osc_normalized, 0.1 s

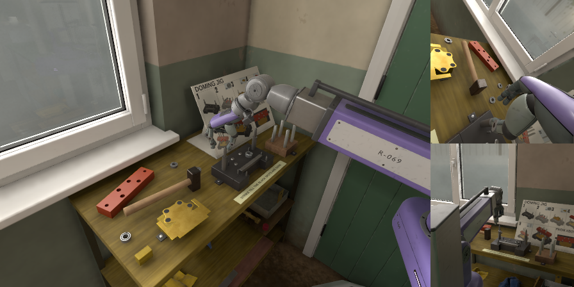R 663 -140 916, -4 -7 -100, 100 2 -4, 36, tips 15 22 122, 23 73 123, 6 73 123, -8 31 78, -18 32 70. Base. Camera 478 520 1367, 25 -80 -55, -95 -31 3

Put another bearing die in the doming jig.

[0.069, 0.123, -0.032, -0.008, 0.006, -0.073, 0.22, 0.000, 0.000, 0.000, 0.000, 0.000, 0.000, 0.000, 0.000, 0.000, 0.000, 0.000, 0.000, 0.000, 0.000, 0.000, 0.000, 0.000, 0.000]
